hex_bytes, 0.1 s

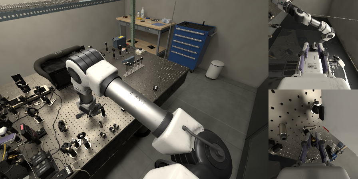R -249 664 518, -6 85 53, -50 -48 72, 14. L -449 400 206, 88 -10 45, -12 -99 0, 29. Camera 1652, 0 67 74, 100 0 0

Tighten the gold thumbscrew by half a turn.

80F7F97F976C7FC825FF9801800804800800800B15
